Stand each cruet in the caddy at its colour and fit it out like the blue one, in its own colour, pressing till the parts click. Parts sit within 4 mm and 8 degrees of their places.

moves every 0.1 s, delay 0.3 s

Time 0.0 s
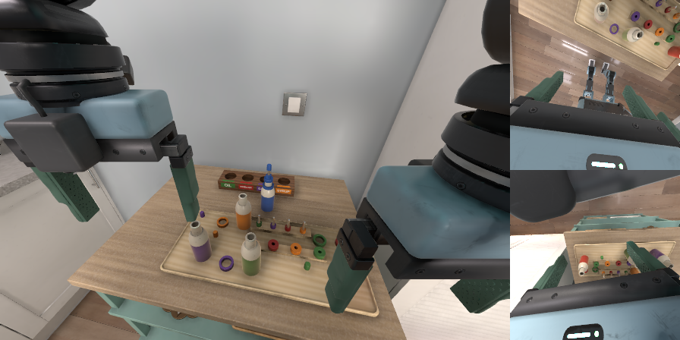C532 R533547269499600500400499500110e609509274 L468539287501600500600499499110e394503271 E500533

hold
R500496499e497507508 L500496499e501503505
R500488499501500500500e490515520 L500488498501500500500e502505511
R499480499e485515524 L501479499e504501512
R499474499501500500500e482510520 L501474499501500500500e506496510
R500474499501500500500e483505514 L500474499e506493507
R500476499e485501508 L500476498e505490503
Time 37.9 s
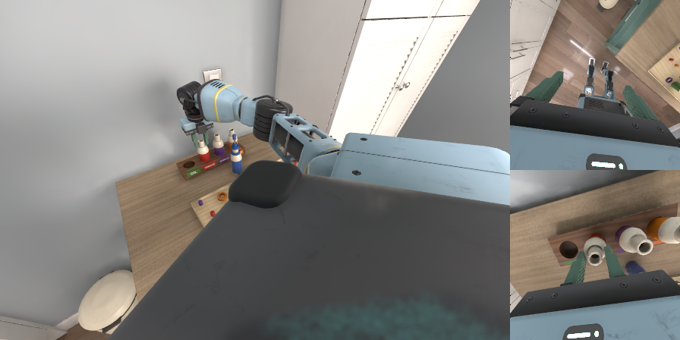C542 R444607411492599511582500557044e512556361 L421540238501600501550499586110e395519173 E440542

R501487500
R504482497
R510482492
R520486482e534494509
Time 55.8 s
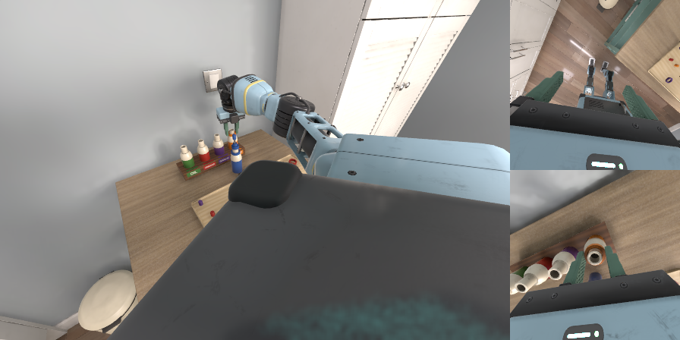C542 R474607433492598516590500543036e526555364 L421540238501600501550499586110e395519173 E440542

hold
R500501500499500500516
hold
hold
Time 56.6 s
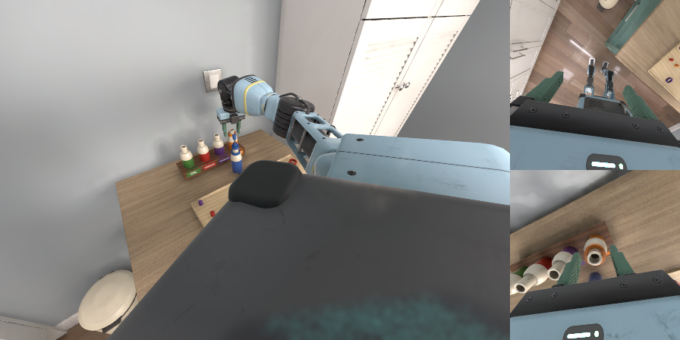C542 R474608433492599515590500543052e526555364 L421540238501600501550499586110e395519173 E440542

R502481500
R507479498500500500491
R518486495
R531497491500499499500
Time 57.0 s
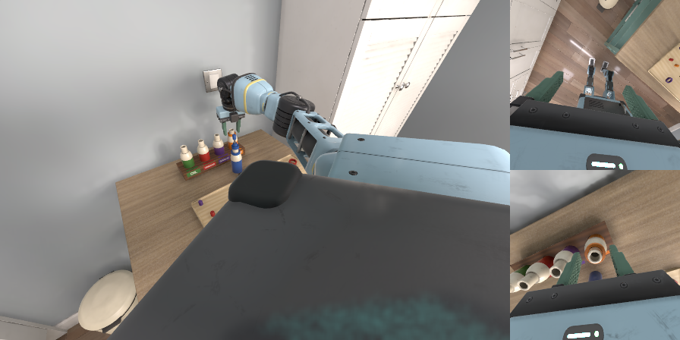C542 R474604433492598515590500543052e527554364 L421540238501600501550499586110e395519173 E440542

R541509488499497499500
R546515486499496500500
R548518485499496500500
R547517485499496500500
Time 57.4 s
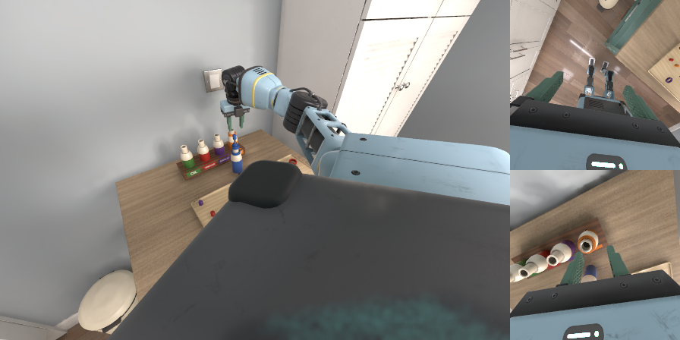C542 R481599431493598516590500544043e536553365 L421540238501600501550499586110e395519173 E440542

R547518485498496500500
R548518485498496500500
R548518486499497500500
R548518486499497500500
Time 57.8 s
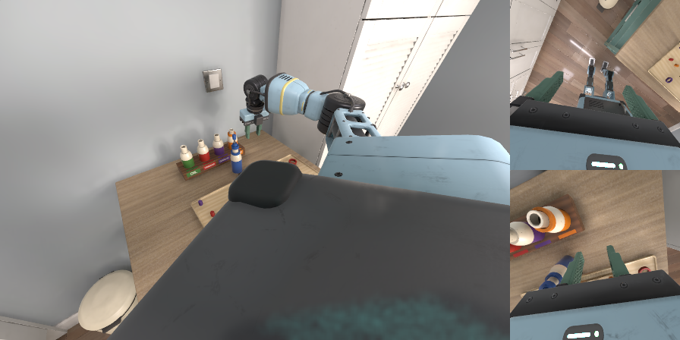C542 R504607424492599515587500549043e564551360 L421540238501600501550499586110e395519173 E440542

R546517486499496500500e531487483
R545517486499496499500e528488482
R540516487499497499500e522491485
R535514489499498500500
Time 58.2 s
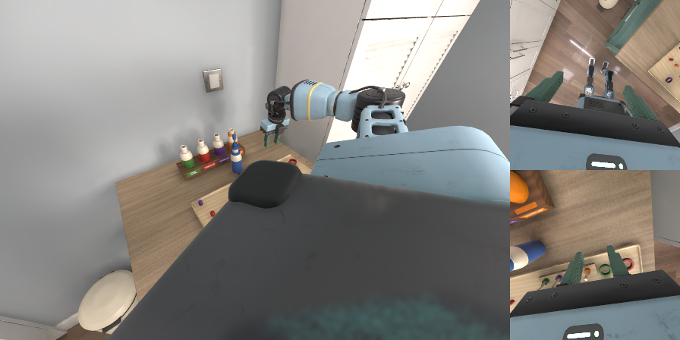C542 R524615418492599513584500554043e580545353 L421540238501600501550499586110e395519173 E440542

R526514492499498500500
R519514494
R510510497
R505507499
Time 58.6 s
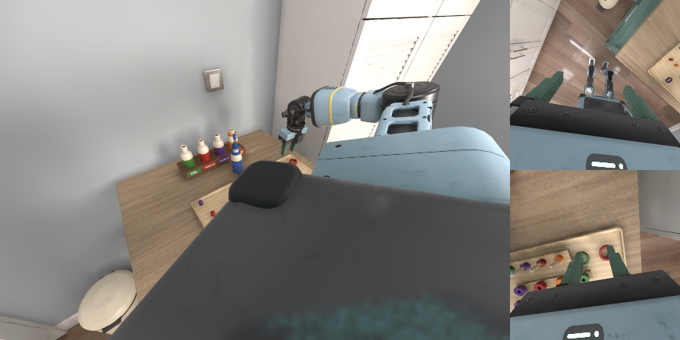C542 R539620413492599512582500557043e587542348 L421540238500600501550499586110e395519173 E440542

hold
R501501500
R500500500
hold
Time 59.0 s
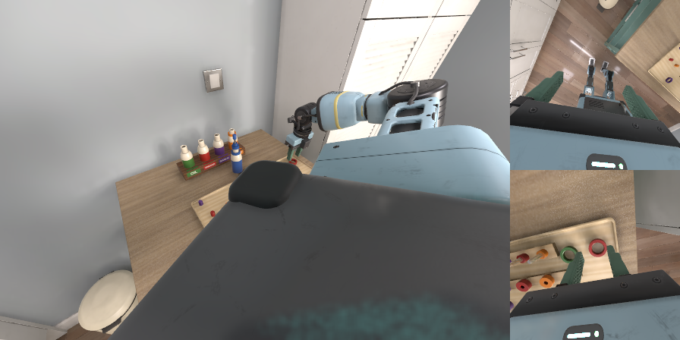C542 R545625412492599511581500558043e589541346 L421540238501600501550499586110e395519173 E440542

hold
R500505501
R501511502
R502515502
R501515502
R500511501
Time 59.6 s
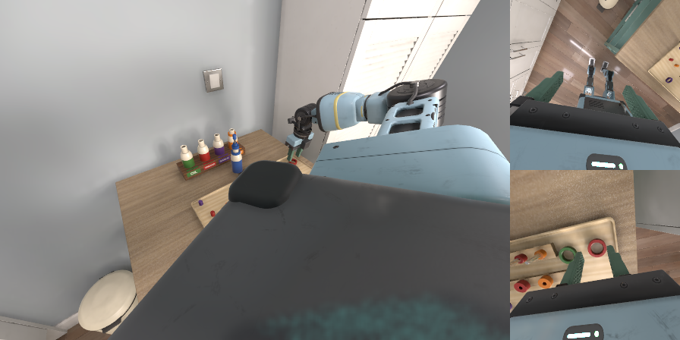C542 R545626412492599512581500558043e588541347 L421540238501600501550499586110e395519173 E440542

R500507500
hold
R500501500
R500500500500500500460
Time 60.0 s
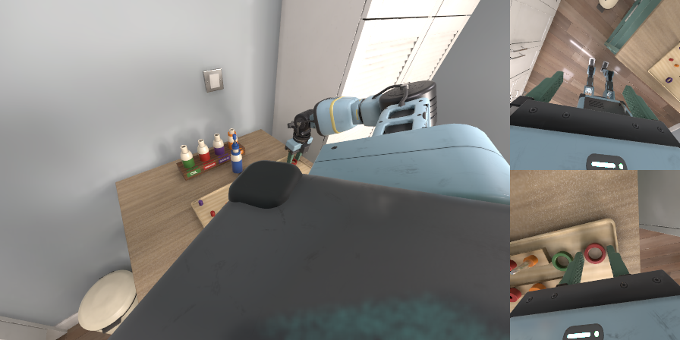C542 R545632413492599511582500558043e586542348 L421540238501600501550499586110e395519173 E440542

R500500500500500500460
R500500500500500500462
hold
hold
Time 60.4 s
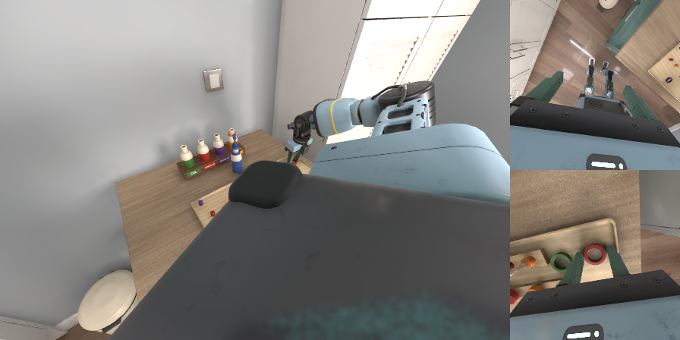C542 R545633413492599512582500558038e586543349 L421540238501600501550499586110e395519173 E440542

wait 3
R500494500
R499486500
R497472500
R494461501
R488453501e507497494
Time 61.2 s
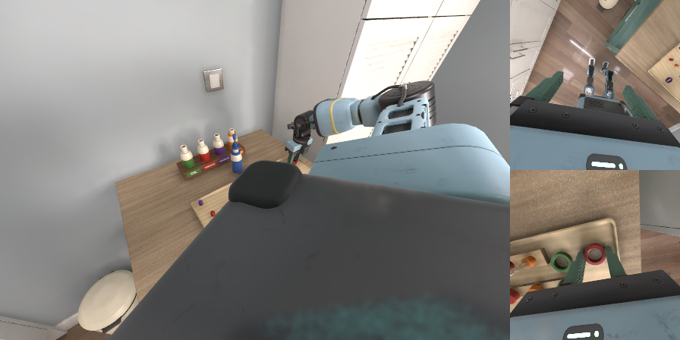C542 R545631413492599512582500558037e587542348 L421540238501600501550499586110e395519173 E440542

R481451500
R473453500
R465459499
R459465500
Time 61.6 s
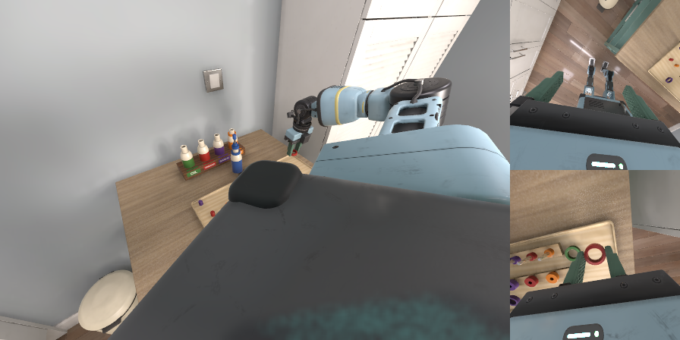C542 R541614413492599512582500558037e589540346 L421540238501600501550499586110e395519173 E440542

R455470500
R451475499
R448480499
R447485499501500500500
